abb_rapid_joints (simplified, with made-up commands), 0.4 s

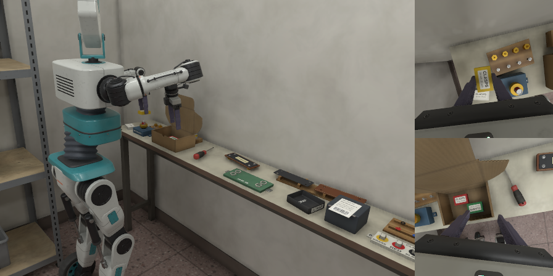R joints 106 25 -111 102 -88 68 -84, 478 -72 956, 18 5 -98, -33 -94 -11, 83. L joints 64 42 -50 64 64 -95 8, 587 379 907, 9 -4 -100, -8 -100 4, 45. Torso joints 390. Base. Camera -645 -1425 1518, 67 66 -34, 71 -70 4
T_ROB_R: MoveAbsJ [106.3,25.1,-110.7,102.4,-87.6,68.3,-84.2], v10, fine, tool0;
T_ROB_R: g_MoveTo 82.8;
T_ROB_L: MoveAbsJ [63.9,42.1,-50.0,64.0,64.3,-94.6,8.4], v10, fine, tool0;
T_ROB_L: g_MoveTo 44.9;
Set_torso [390.2];
Set_base [0.0,0.0,0.0];

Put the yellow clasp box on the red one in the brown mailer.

T_ROB_R: MoveAbsJ [114.8,29.8,-112.0,105.6,-81.2,78.5,-69.5], v300, fine, tool0;
T_ROB_L: MoveAbsJ [64.0,37.4,-49.5,78.8,65.4,-104.2,26.9], v300, fine, tool0;
T_ROB_L: g_MoveTo 40.1;
